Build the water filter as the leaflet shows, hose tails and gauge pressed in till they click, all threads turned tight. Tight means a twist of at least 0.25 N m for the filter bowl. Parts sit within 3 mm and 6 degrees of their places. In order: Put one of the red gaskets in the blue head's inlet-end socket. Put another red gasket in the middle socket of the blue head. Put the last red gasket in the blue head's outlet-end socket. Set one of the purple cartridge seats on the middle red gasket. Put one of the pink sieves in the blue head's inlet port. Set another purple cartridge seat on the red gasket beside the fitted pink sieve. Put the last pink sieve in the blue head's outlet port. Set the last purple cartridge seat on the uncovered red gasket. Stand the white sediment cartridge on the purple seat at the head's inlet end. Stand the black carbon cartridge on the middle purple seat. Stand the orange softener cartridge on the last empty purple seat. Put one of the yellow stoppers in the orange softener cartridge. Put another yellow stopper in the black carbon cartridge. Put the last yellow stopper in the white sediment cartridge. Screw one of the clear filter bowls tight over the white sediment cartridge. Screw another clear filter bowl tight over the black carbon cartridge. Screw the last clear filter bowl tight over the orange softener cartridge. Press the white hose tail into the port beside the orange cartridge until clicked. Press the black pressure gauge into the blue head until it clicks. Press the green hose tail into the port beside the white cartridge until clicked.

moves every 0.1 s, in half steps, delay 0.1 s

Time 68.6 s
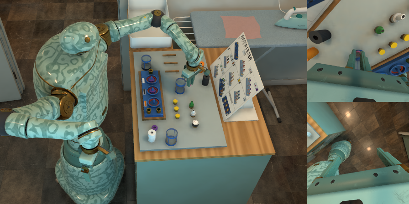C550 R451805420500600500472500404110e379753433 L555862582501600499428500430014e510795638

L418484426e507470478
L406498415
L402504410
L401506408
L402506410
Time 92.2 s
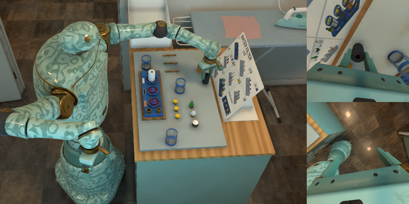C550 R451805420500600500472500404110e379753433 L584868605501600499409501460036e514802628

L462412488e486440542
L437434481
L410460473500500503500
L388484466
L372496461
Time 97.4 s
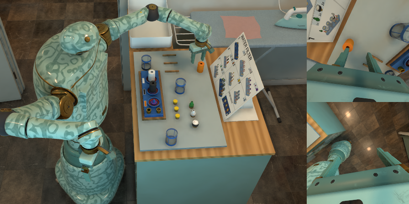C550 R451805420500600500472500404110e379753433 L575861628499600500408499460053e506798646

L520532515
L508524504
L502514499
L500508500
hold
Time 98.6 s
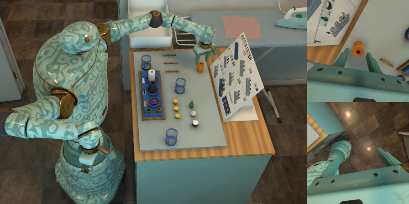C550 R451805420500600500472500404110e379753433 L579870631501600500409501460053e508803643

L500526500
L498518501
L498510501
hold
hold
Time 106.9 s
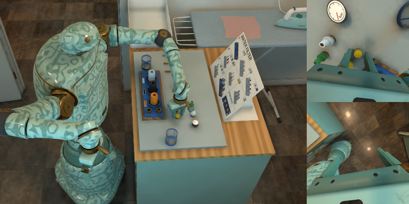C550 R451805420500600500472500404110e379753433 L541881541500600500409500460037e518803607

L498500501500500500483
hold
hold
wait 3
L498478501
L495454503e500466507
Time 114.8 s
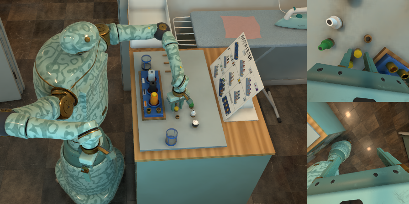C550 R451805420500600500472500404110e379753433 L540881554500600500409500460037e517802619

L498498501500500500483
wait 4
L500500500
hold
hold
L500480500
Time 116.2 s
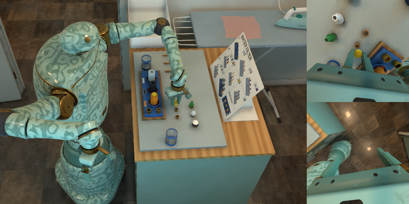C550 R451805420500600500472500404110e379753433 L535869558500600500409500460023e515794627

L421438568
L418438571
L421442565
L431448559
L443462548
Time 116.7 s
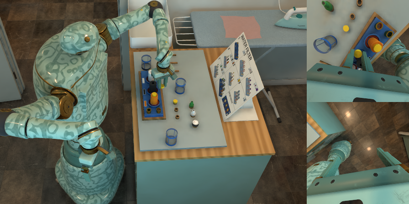C550 R450805420500600500472500404110e379753433 L516854575501600499408501460023e503784647

L457480536
L473506521
L486526512
L495528506
L497520502
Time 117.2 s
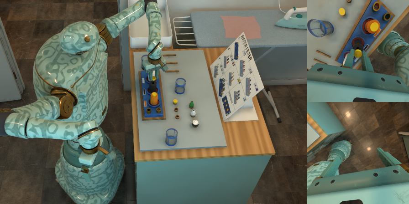C550 R451805420500600500472500404110e379753433 L508853582500600500408500460023e500785653

L498512501
L500506500
L500502500
hold
hold
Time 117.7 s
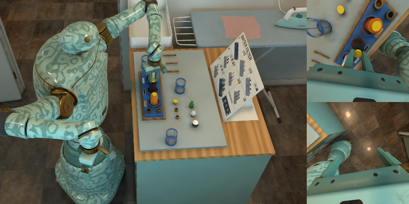C550 R451805420500600500472500404110e379753433 L508856582500600500408500460023e500786653

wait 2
L500500500
L500504497
L500508497
L499512498
L498512501
L498510501
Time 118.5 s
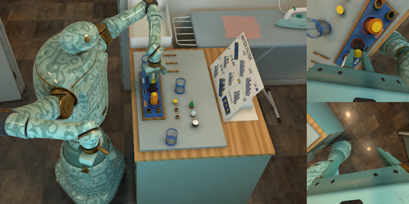C550 R451805420500600500472500404110e379753433 L508858582500600500408500460023e501787652

L500510500
L500510500
L500506500
hold
hold
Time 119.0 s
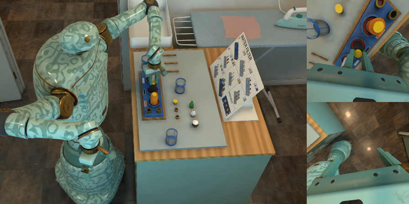C550 R451805420500600500472500404110e379753433 L508860582500600500409500460023e501788652

L498500501500500500509
hold
hold
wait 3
L500480500
L503462498500500500505
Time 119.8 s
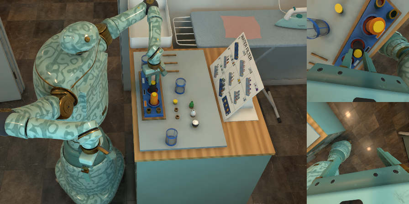C550 R451805420500600500472500404110e379753433 L508860582500600500409500460032e501788652

L513458494
L524472488
L544500479
L562528471
L581548462
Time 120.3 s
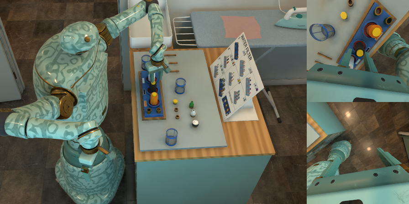C550 R450805420500600500472500404110e379753433 L515855578500600500409500460037e504786647

L592560457
L588560458
L577556463
L553554475
L530550486
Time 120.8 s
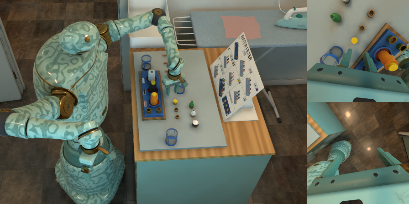C550 R451805420500600500472500404110e379753433 L536869568499600500409499460037e513795632

L514538495
L504524499
L500512500499502498500
L500506500
hold
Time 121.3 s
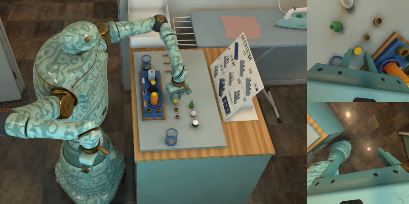C550 R451805420500600500472500404110e379753433 L539876566500600500408500460037e514799631

hold
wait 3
L498508501
L497518502
L497520500
L500514500
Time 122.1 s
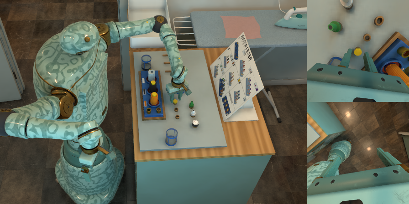C550 R451805420500600500472500404110e379753433 L538879567500600500408500460037e514801631

L500508500
hold
hold
L498500501500500500484
hold
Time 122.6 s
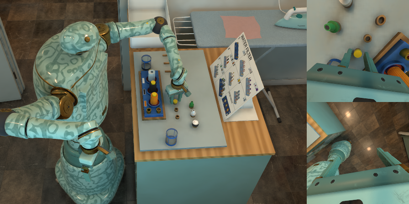C550 R451805420500600500472500404110e379753433 L539881566500600500408500460037e514802630

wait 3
L500500500500500500497
hold
hold
L498478501
L495456503
L484444516
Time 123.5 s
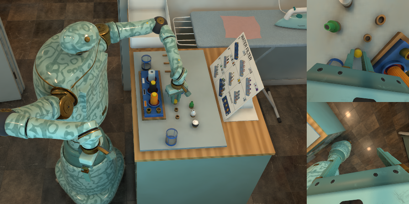C550 R451805420500600500472500404110e379753433 L538878567500600500408500460023e513799631

L470444534
L450442557e467460565
L433442575
L422442584
L420440588
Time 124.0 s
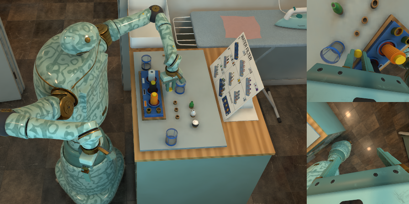C550 R451805420500600500472500404110e379754433 L527863580501600499408500460023e503791650

L422442584500498503500
L429446577
L440458564
L454476550
L471502532
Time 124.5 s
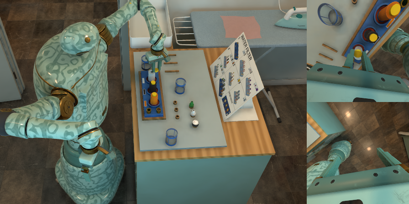C550 R450805420500600500472500404110e379754433 L509850600501600498409500460023e483792670

L484524519
L491530509
L495522503
L498512501
L500506500
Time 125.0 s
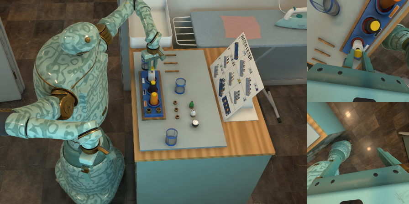C550 R451805420500600500472500404110e379754433 L506855603500600499408500460023e481795672

hold
hold
L500500500
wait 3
L498502501
L498506501
L498510501
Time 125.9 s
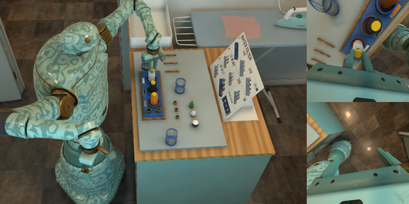C550 R451805420500600500472500404110e379754433 L506856603500600499409499460023e481795672

L500510500
L500510500
L500510500
L498512501
L498510501
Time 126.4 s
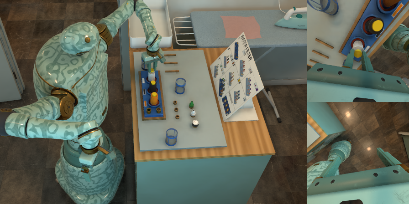C550 R451805420500600500472500404110e379754433 L506859603500600499409499460023e481796671

L500506500
L500502500
hold
hold
L498500501500500500509
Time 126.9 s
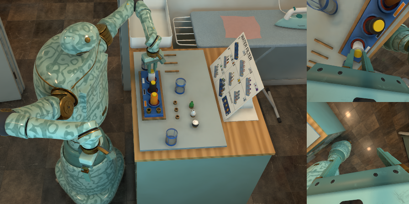C550 R451805420500600500472500404110e379754433 L506860603500600499409499460023e481796671

hold
hold
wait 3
L500480500500498500500
L500464503500494500540
L497462517500484500540
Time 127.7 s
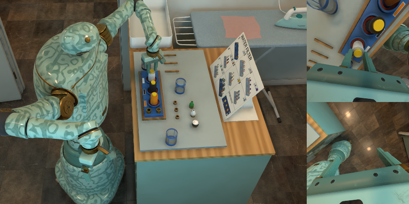C550 R451805420500600500472500404110e379754433 L506858604500600499409499459032e481796672

L493470535500470500533
L486486559502452499500
L481500577502436499500
L480508585501426502500
L480508585501422502500
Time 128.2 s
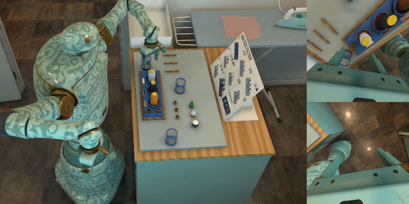C550 R451805420500600500472500404110e379754433 L503853617501600499433500426073e462804680

L480510583503426500500e410548515
L483514576503434500500
L486524556503452500500
L491534536503468500500
L497530517500482500500
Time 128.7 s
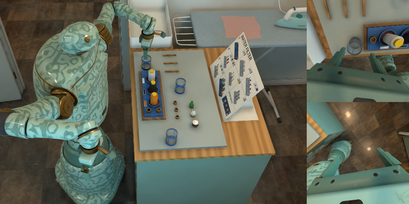C550 R450805420500600500472500404110e379753433 L499858636500600500483500402073e444813682

L499522506500492500500
L500512500
hold
L500500500
hold
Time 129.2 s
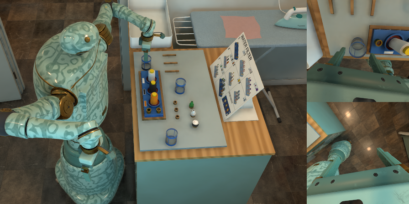C550 R451805420500600500472500404110e379753433 L499862637500600500488500401073e443813682

hold
hold
L500500500
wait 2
L498516501
L498532501e492516499
L498538501
L498534501
L498524501
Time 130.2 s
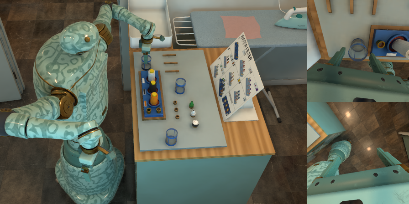C550 R450805420500600500472500404110e379753433 L499869637500600500488500401073e442816682

L500512500
hold
hold
L500500500500500500479
hold
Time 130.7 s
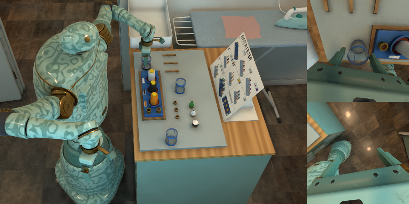C550 R451805420500600500472500404110e379753433 L499871637500600500488500401071e442816682

hold
hold
L498500501500500500497
hold
hold
L499480498500494500500
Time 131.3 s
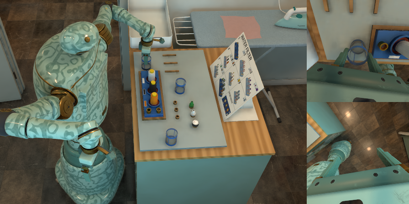C550 R451805420500600500472500404110e379753433 L499871637500600500488500401055e442816682

L501456494500488500500
L505430479500474500500
L509414461500456500500
L517412437500440500500
L520418415500428500500
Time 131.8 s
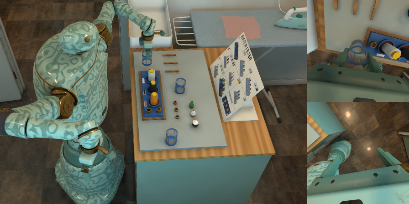C550 R450805420500600500472500404110e379753433 L500853629501600500519500402055e451807682

L523424405498424501500
L523428408498428501500
L519442420498440501500
L514462434500456500500
L510496451499470498500
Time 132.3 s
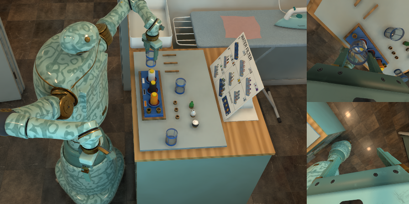C550 R451805420500600500472500404110e379753433 L505838608500600500569500428055e478795673

L507526468499478498500e524490483
L502560486500484500500
L499580496500490500500
L498580501
L500562503
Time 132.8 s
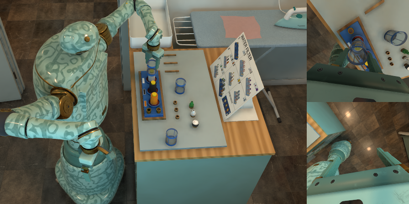C550 R451805420500600500472500404110e379753432 L506852603500600500578500438055e482797671

L498540501
L498522501
L500512500
L500506500
hold
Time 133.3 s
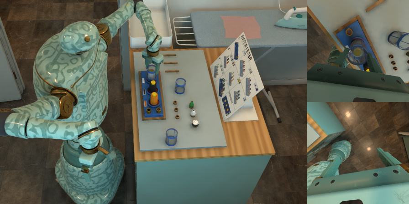C550 R451805420500600500472500404110e379753433 L506859603500600500578500438055e482799671

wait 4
L498502501
L498506501
L497510502
L498510501
L498510501
